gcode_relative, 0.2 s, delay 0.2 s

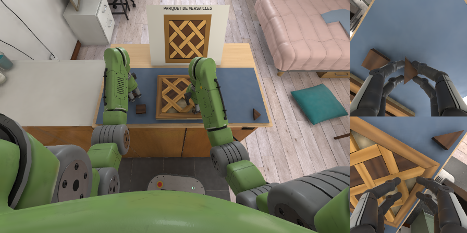R 487 -48 71, 0 0 -100, -82 -57 0, 31, tips 18 -23 146, 18 24 147, -18 23 147, -18 -24 147. L 530 269 46, 0 0 -100, 68 73 0, 13, tips 19 14 147, 18 -15 147, -18 -17 146, -18 17 147. Base. Head 5 64. Camera 95 7 751, 43 4 -90, 9 -100 0

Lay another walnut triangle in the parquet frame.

T1 G91 G1 X-2.6 Y-26.4 Z0.5 A0.1 B-0.2 C-15.3 S32.0
T2 G91 G1 X-13.3 Y-39.7 Z6.8 A0.2 B-1.0 C-7.5 S0.3
T2 M100 (thumb) 0.2 -2.1 -0.9
T2 M100 (index) 0.0 -0.9 0.3
T2 M100 (ring) 0.0 -2.2 -1.4
